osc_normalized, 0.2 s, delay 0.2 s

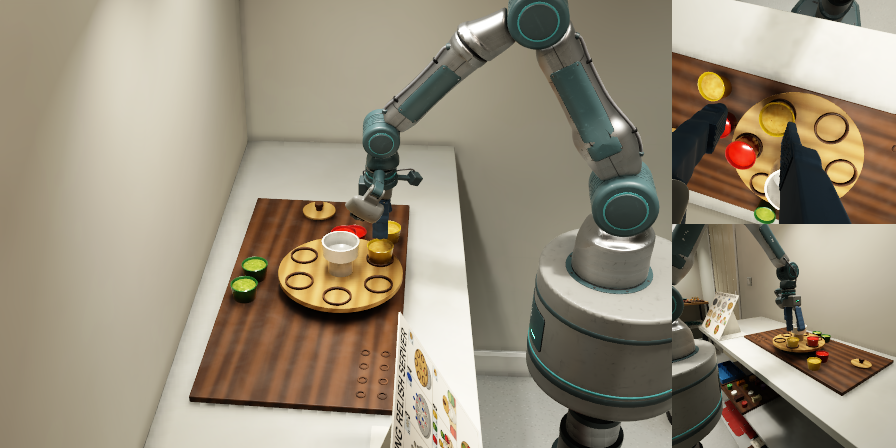R 505 -58 1005, -1 -12 -99, 2 99 -12, 67. Base. Camera 414 1546 2026, 10 -84 -53, -99 -11 0

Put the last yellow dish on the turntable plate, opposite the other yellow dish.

[-0.028, -0.262, -0.066, -0.011, 0.001, 0.061, -0.49, 0.000, 0.000, 0.000]
